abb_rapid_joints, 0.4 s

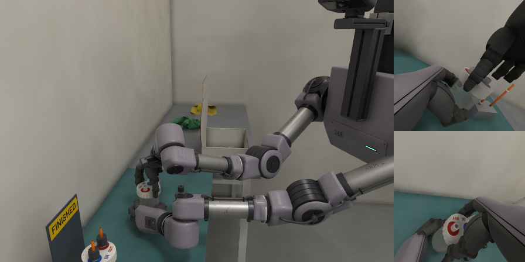R joints 52 -19 56 -49 -97 67, 666 -183 117, 0 0 -100, 43 -90 0, 68, tips 14 9 124, 25 92 127, 5 92 125, -12 42 56, -28 40 51. L joints 47 -21 42 58 -50 1, 660 -183 60, -20 -93 -30, -98 22 -3, 56, tips 14 -17 124, 24 -88 127, 5 -88 125, -14 -86 122, -36 -83 111. Torso joints 407. Base. Camera 732 624 594, -25 -91 -33, -96 27 0
T_ROB_R: MoveAbsJ [51.9,-19.4,56.2,-48.6,-96.9,67.1], vmax, fine, tool0;
T_ROB_R: g_MoveTo 68.3;
T_ROB_R: Set_thumb [14.4,8.6,124.4];
T_ROB_R: Set_index [24.6,92.3,127.4];
T_ROB_R: Set_middle [5.0,91.6,125.3];
T_ROB_R: Set_ring [-11.7,42.3,55.9];
T_ROB_R: Set_little [-27.8,40.3,50.6];
T_ROB_L: MoveAbsJ [47.3,-21.2,41.9,58.0,-49.9,0.5], vmax, fine, tool0;
T_ROB_L: g_MoveTo 56.0;
T_ROB_L: Set_thumb [14.0,-16.9,124.1];
T_ROB_L: Set_index [24.2,-87.9,127.5];
T_ROB_L: Set_middle [5.0,-88.0,125.3];
T_ROB_L: Set_ring [-14.3,-86.4,121.5];
T_ROB_L: Set_little [-35.5,-82.7,110.8];
Set_torso [406.5];
Set_base [0.0,0.0,0.0];

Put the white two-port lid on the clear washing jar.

T_ROB_R: MoveAbsJ [62.9,-18.3,34.8,-44.9,-105.6,96.6], vmax, fine, tool0;
T_ROB_R: g_MoveTo 53.5;
T_ROB_R: Set_thumb [15.2,22.4,123.5];
T_ROB_R: Set_index [24.9,92.3,127.3];
T_ROB_R: Set_middle [5.0,77.3,123.2];
T_ROB_R: Set_ring [-11.6,42.3,55.8];
T_ROB_R: Set_little [-27.4,39.5,51.2];
T_ROB_L: MoveAbsJ [46.4,-21.1,42.6,58.1,-50.4,-0.6], vmax, fine, tool0;
T_ROB_L: g_MoveTo 41.3;
T_ROB_L: Set_thumb [18.1,-70.9,98.1];
T_ROB_L: Set_index [24.2,-65.1,126.4];
T_ROB_L: Set_middle [5.0,-58.8,118.5];
T_ROB_L: Set_ring [-13.3,-75.8,120.8];
T_ROB_L: Set_little [-35.8,-85.5,109.2];
Set_base [0.0,0.3,0.0];
